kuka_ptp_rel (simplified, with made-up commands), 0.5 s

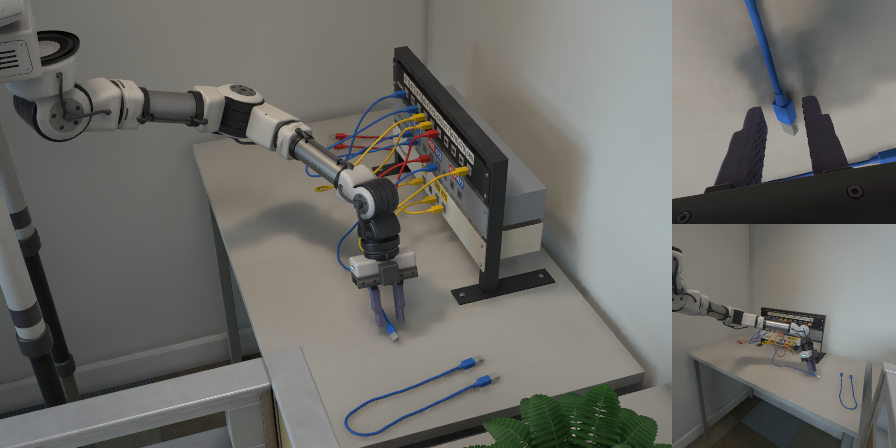R joints -20 70 95 86 -80 -66 28, 732 -313 29, -2 -35 -94, 100 -5 0, 28. Torso joints 680. Base. Camera 298 -1448 1111, 23 78 -58, 95 -31 -4

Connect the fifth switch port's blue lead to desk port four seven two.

PTP_REL {A1 0.63, A2 -1.19, A3 0.55, A4 -1.46, A5 0.75, A6 0.95, A7 0.65}
